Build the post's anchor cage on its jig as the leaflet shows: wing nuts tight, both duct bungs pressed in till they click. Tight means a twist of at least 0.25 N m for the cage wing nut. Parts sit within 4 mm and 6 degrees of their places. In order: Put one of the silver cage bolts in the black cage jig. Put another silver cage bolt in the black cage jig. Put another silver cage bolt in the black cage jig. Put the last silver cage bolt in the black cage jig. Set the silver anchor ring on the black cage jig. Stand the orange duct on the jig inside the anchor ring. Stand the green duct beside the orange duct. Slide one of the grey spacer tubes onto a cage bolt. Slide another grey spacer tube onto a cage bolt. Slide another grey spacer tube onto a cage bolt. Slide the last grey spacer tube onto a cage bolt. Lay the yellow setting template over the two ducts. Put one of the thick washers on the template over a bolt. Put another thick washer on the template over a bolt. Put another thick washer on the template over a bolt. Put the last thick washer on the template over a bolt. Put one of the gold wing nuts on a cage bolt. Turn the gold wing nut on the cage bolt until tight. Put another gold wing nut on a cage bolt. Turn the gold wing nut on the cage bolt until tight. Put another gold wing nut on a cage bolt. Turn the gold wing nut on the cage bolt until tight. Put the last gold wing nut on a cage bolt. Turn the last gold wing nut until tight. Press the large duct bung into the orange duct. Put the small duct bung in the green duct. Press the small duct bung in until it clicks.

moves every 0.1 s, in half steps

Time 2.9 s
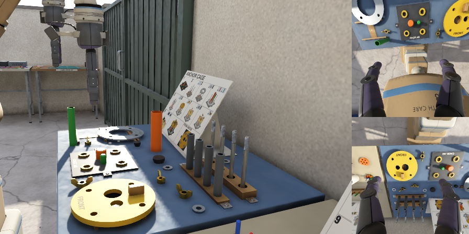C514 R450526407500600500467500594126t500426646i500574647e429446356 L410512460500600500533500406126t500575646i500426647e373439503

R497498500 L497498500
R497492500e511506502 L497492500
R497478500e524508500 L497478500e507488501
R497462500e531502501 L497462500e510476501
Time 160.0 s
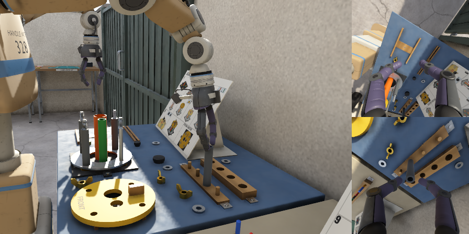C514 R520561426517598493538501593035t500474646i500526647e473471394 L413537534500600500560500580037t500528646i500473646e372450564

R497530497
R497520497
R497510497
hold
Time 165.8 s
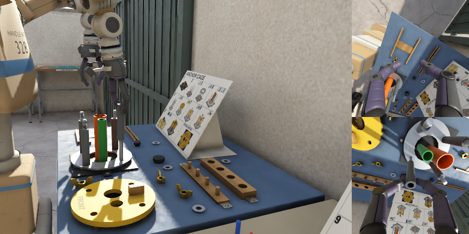C514 R457547457513599510439500579015t500484646i500516646e463454404 L413537534500600500560500580037t500528646i500473646e372451564

R498568496t500515493i500478490e510542516
R498562496t500517492i500475488
R498546496t500519492i500472487
R500528497t500520490i500470484
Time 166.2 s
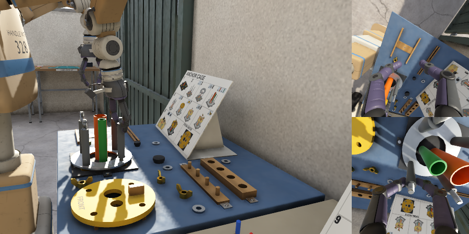C514 R457561457513599511439500579014t500485645i500516646e465462407 L413537534500600500560500580037t500528646i500473646e372450564

R499514499t500518492i500473487
Rt500511496i500482493
Rt500509496i500485494
R498498496t500512495i500482492
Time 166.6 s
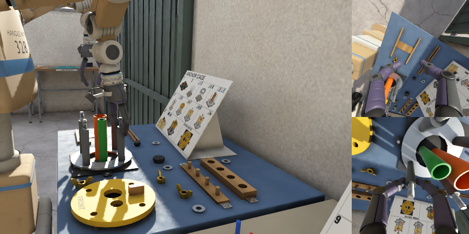C514 R457563457513599511439500579014t500485646i500516646e465464408 L413537534500600500560500580037t500528646i500473646e372450564

Rt500510496i500485494
Rt500504499i500495499
Rt500499500i500501500
Rt500497500i500503500
Rt500495500i500505500
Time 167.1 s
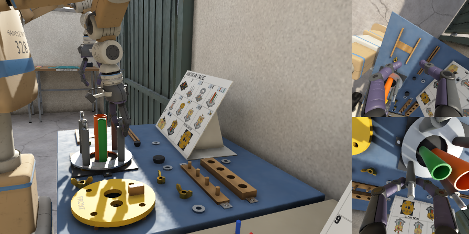C514 R457563457513599511439500579019t500482646i500518646e465464408 L413537534500600500560500580037t500528646i500473646e372450564

Rt500490500i500509500
Rt500492500i500507500
Ri500504500
Rt500499500
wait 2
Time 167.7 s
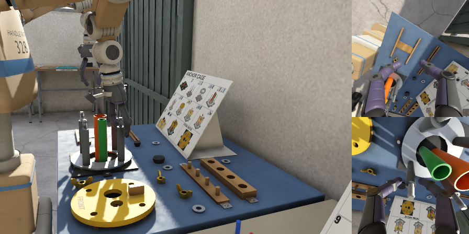C514 R457563457513599511439500579035t500474646i500525646e465464408 L413537534500600500560500580037t500528646i500473646e372450564

R500474497t500495500i500506500
R500450497
R497432497
R498426496i500502500
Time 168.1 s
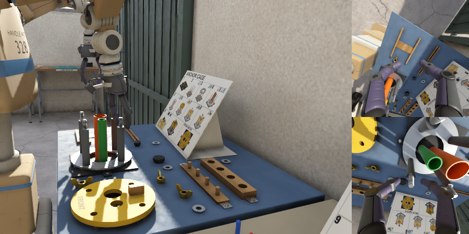C514 R457554457514598511439500579045t500469646i500531646e465458406 L413537534500600500560500580037t500528646i500473646e372450564

R502436489500494500500
R507456474499486501500
R517480451497476503500
R525496429496464504500e524492428
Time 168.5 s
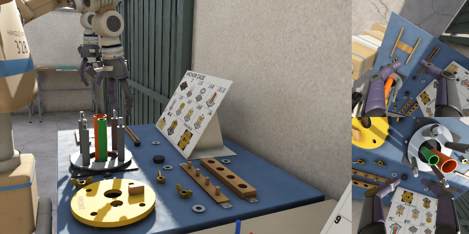C514 R459545451512599511431500573045t500469646i500531646e466452397 L413537534500600500560500580037t500528646i500473646e372450564

R532510406493446505500e527498409
R535520394492432503500e525508402
R536530390490424505500e520518405
R537536391489422504500e513520416
